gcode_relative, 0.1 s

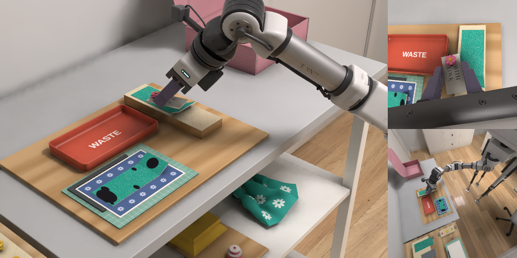R 877 -124 72, 62 5 -78, 8 -100 0, 33. Camera 354 683 617, 42 -73 -54, -86 -50 0

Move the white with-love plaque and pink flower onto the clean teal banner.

G91 G1 X1.6 Y-9.3 Z-0.2 A-0.2 B0.1 C-3.9 S30.6
